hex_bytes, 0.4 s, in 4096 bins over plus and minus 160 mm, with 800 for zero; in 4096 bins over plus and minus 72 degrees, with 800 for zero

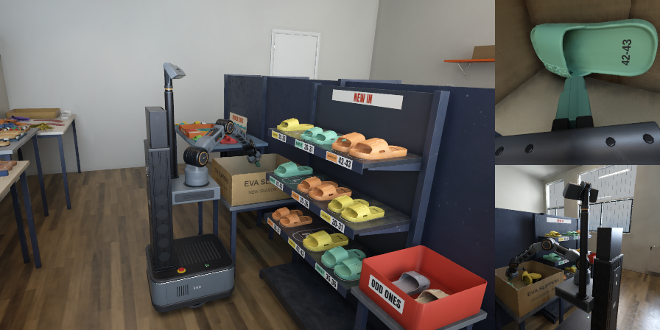R 99 674 2360, 43 88 20, -77 47 -43, 0. Base. Camera 1375, 1 27 96, 100 -3 0

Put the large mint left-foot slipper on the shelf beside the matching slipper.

7CD9A8AEB8007E180FFFF800800800
